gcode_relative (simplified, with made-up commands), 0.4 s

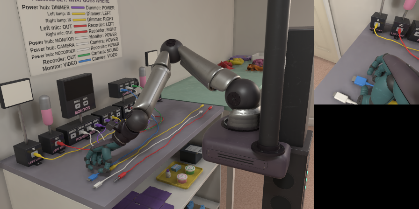R 469 328 17, -2 50 -87, 100 3 0, 16, tips 17 25 107, 17 68 108, 7 44 74, -10 40 67, -21 40 59. Base. Camera -188 905 519, 53 -80 -30, -84 -54 -5

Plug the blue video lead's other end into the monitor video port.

G91 G1 X1.1 Y0.6 Z-14.5 A0.0 B0.0 C-0.3 S8.3
M100 (thumb) 0.0 5.2 0.0
M100 (index) 0.8 -5.8 0.1
